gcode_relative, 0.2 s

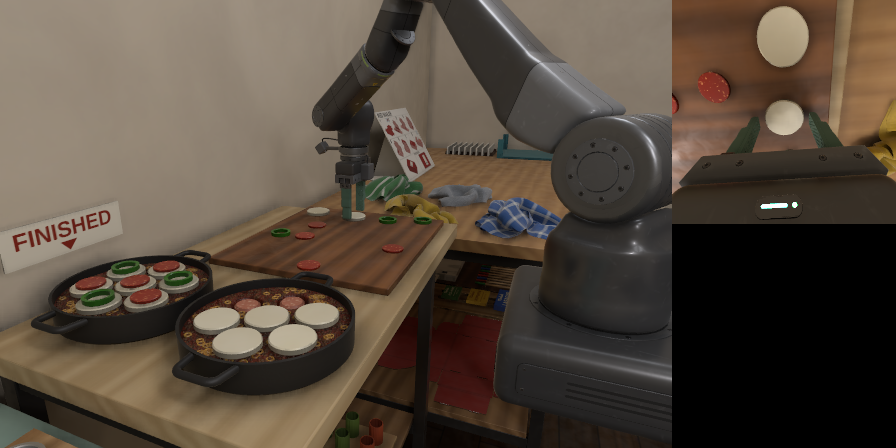R 554 -363 37, 0 0 -100, 0 -100 0, 71. Base. Camera 140 616 320, 41 -87 -29, -91 -42 -1

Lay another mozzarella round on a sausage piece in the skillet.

G91 G1 X-0.2 Y-0.5 Z-6.7 A0.0 B0.0 C0.0 S66.7
